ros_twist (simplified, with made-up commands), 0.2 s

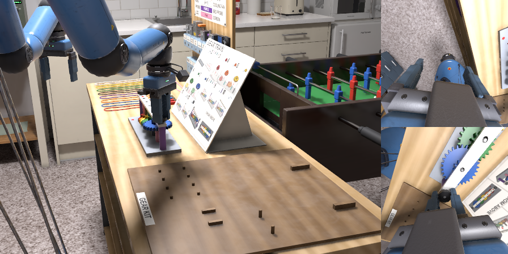R 488 120 113, 0 0 -100, 91 42 0, 28. L 349 539 174, 0 0 -100, 60 -80 0, 94. Base. Camera -138 -959 524, 53 78 -34, 82 -57 -3

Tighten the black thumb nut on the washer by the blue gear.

right_twist: {linear: {x: 0.000, y: 0.002, z: -0.001}, angular: {x: -0.02, y: 0.00, z: -2.09}}
right_gripper: {position: 0.001}
left_twist: {linear: {x: 0.000, y: 0.000, z: 0.000}, angular: {x: 0.00, y: 0.00, z: 0.00}}
left_gripper: {position: 0.094}
cmd_vel: {linear: {x: 0.000, y: 0.000}, angular: {z: 0.00}}
